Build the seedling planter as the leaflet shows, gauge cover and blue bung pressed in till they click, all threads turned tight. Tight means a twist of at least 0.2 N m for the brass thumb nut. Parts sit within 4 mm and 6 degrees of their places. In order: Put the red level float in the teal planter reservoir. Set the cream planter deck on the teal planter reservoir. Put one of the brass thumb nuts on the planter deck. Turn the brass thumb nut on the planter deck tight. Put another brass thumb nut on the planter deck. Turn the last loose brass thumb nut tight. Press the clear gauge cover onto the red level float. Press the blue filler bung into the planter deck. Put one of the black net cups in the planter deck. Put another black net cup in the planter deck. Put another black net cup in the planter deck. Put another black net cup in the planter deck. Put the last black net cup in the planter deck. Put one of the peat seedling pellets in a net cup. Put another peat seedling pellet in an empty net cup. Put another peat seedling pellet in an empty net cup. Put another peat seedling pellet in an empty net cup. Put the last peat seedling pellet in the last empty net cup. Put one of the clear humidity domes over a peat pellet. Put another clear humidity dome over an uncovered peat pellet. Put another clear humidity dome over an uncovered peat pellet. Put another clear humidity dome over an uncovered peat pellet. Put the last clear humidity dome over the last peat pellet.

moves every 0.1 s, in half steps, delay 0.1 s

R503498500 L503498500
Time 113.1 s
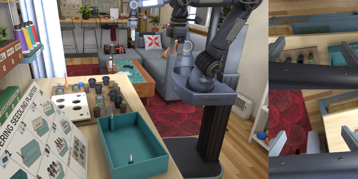C524 R496567614500600500508500400110e573499624 L545559457500600500508500400110e621498475

B501500502
B503502509
B505504518
B508506527
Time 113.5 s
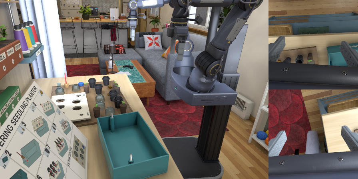C524 R493567611500600500511500401110e570499622 L546559454500600500511500401110e621498475

B511507535
B514509544
B516511552
B518513558
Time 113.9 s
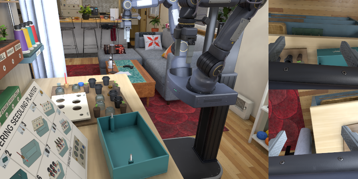C524 R481567592500600500523500403110e556499613 L553559443500600500523500403110e625498473

B520514565
L502500499 B522515571
B523517577
B524518580
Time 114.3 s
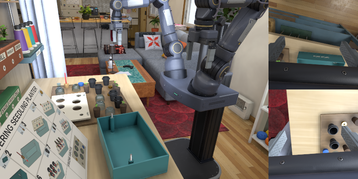C524 R469567564500600500539500408110e541499599 L564559429500600500539500408110e630498471

B525519583
B525519586
B525519586
B526519588
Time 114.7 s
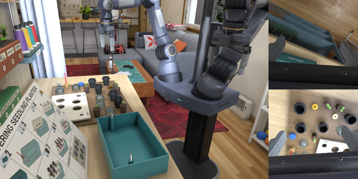C524 R459567515500600500562500422110e518499565 L588559411500600500562500422110e640498469

B526519586
B525519584
B524518580
B523516575
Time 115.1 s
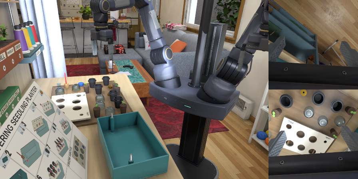C524 R462567470500600500579500439110e507499534 L612559400500600500579500439110e649498469

B522516573
B520514566
B518513561
B516511553
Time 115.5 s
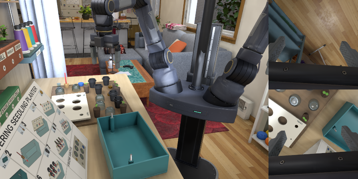C524 R472567436500600500590500456110e504499507 L633559397500600500590500456110e656498472

B514510545
B512508538
B509506528
B506504519
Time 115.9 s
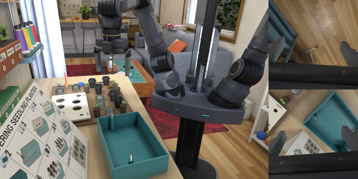C524 R481567417500600500594500466110e504499492 L645559396500600500594500466110e659498473

B503502510
hold
hold
R479508528500504500460 L473502502499512508500
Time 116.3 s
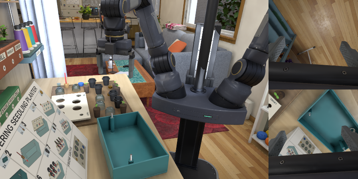C524 R482567415500600500595500468110e505499489 L647559397500600500595500468110e660498474

R458518555500508500460 L448508500497524515500
R435526584500512500460 L432510500496532520500
R426530598500514500460 L432508500494532521500
R418532607500516500460 L431508499493534522500
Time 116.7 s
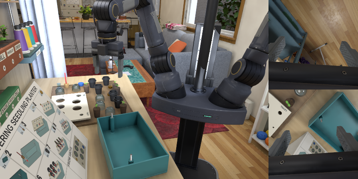C524 R471572429500600500592500461077e506498497 L634561396487599499586510450110e661498472

R418532607500516500460 L431508499493534522500
R417534609500516500467 L431508499491532521500
R420534606500516500500 L433508499491530521500
R418534607501516502500 L433508499490532522500
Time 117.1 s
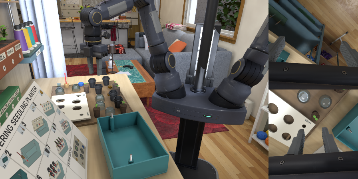C524 R455579449501600500588499452030e508498501 L622563396475597498572517433110e662498471

R418532604500516503500 L433508499487530522500
R417532606500516503500 L432508498486530520500
R418534607500516500500 L431506499486530520500
R418534607500516500500 L432506500484530521500
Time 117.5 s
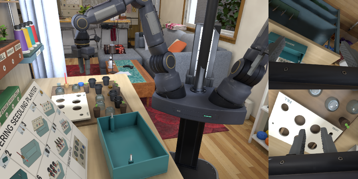C524 R436587473500600500580499441030e504499498 L606565395458591497549520415110e663498466

R420534603501516502500 L433506499483528520500
R420532606501516502500 L435506498481528521500
R420532603501516502500 L435506498481528521500
R418534607500516500500 L433506499481528521500
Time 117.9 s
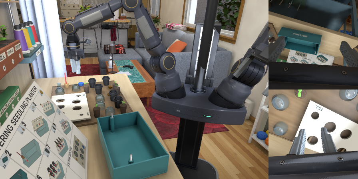C524 R418594494500600500573500432030e491506493 L591566394445583495528514405110e663498462

R418534604500516500500 L435506501480526520500
R418534604500516503500 L436506499479524518500
R423532600500516503500 L445506500480520517500
R437526586501514502500 L467502499486512512500
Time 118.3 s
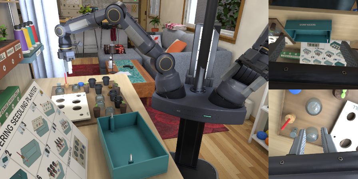C524 R401601516500600500565500424030e473521496 L578568394434575495510502401110e661497456

R453518562500510500500
R475508532 L503498500
hold
R503498500
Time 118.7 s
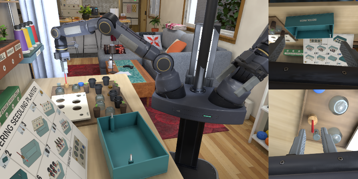C524 R394604524501600500562499421030e467530500 L576568394432573494509500400110e661497455

R503496500
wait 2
L504500502
R504496499 L505498503
hold
